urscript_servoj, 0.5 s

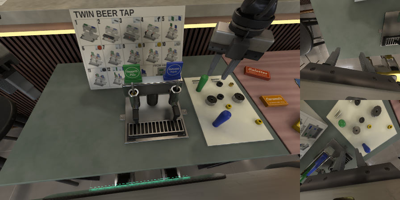R joints 114 62 -102 123 -76 91 -91, 358 -235 183, 0 0 -100, -49 -87 0, 29. L joints 96 72 -74 128 -75 106 -142, 321 274 210, 0 0 -100, -35 -94 0, 59. Torso joints 332. Base. Head -6 55. Camera 112 -8 428, 57 -6 -82, -10 -99 0
servoj([1.9830, 1.0748, -1.7808, 2.1390, -1.3234, 1.5950, -1.5814]) # right
rq_move(187) # right
servoj([1.6712, 1.2529, -1.2934, 2.2308, -1.3075, 1.8417, -2.4750]) # left
rq_move(117) # left
set_torso([0.332])
set_base([0.000, 0.000, 0.0000])
set_head([-0.1049, 0.9612])

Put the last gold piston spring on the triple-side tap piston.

servoj([1.8794, 1.2325, -1.8405, 1.8916, -1.4701, 1.5628, -2.1214]) # right
rq_move(168) # right
servoj([1.6730, 1.2518, -1.2926, 2.2298, -1.3061, 1.8439, -2.4744]) # left
set_head([-0.1076, 0.9597])
